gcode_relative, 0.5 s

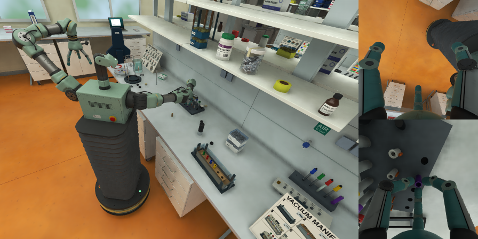R 549 -557 957, 0 0 -100, -47 88 0, 19, tips 0 -18 145, 15 9 145, -14 8 145. L 319 320 1366, 0 0 -100, 0 -100 0, 142, tips 0 82 147, 71 -41 147, -71 -41 147. Base. Camera -842 -487 1903, 77 0 -64, 9 -99 11

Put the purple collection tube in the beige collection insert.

T1 G91 G1 X-0.4 Y-0.2 Z-1.4 A0.1 B0.1 C0.0 S13.7
T1 M100 (thumb) 0.0 1.0 2.0
T1 M100 (index) 0.1 0.7 3.2
T1 M100 (middle) -1.2 0.5 3.2
